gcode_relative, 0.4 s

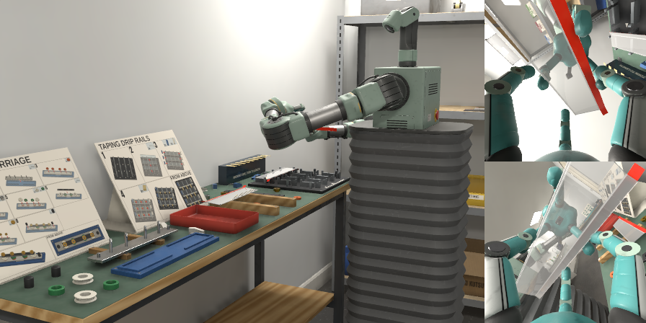R 482 -64 247, -7 97 23, 0 23 -97, 87, tips 0 -56 147, 42 25 147, -41 26 147. L 504 -57 279, 17 -97 -18, -3 17 -98, 104, tips 0 60 147, 52 -30 147, -52 -30 147. Base. Camera -527 2274 505, 46 -87 -16, -88 -47 0

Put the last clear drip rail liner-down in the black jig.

T1 G91 G1 X2.1 Y-32.6 Z-15.0 A-5.2 B5.0 C-4.3 S72.1
T2 G91 G1 X-3.8 Y54.0 Z-3.8 A3.9 B-3.0 C-4.6 S105.5
T2 M100 (thumb) 0.0 1.0 0.1
T2 M100 (middle) -0.8 -1.0 0.0
